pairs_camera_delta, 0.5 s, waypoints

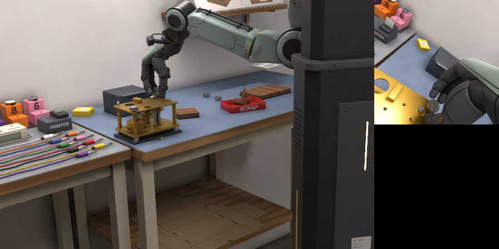R -89 -100 1731, 5 96 28, -56 -21 80, 29, tips 20 32 148, 31 80 150, 8 81 149, -13 48 79. Base. Camera 510, -4 -96 -29

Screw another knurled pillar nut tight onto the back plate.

position x=+1 y=+0 z=+1 rotation rx=-1.2 ry=-33.4 rz=-9.5 thumb thumb_x=+0 thumb_y=+0 thumb_z=+0 index index_x=+0 index_y=+0 index_z=+0 middle middle_x=+0 middle_y=+0 middle_z=+0 ring ring_x=+0 ring_y=+0 ring_z=+0 | base forward=+0 left=+0 turn_left=+0.0
